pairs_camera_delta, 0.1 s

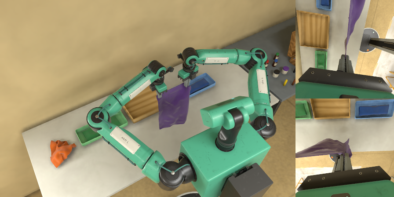R 222 -81 1550, 2 64 77, 79 -48 39, 3. L 64 -18 1500, 10 60 79, 46 68 -57, 2. Base. Camera 1566, -2 -64 -77

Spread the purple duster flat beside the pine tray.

R: position x=+3 y=-1 z=+2 rotation rx=+0.4 ry=+0.9 rz=+0.1 grip=-3 | L: position x=-3 y=+1 z=+0 rotation rx=-0.1 ry=-0.2 rz=+0.1 grip=-2 | base forward=+0 left=+0 turn_left=+0.0
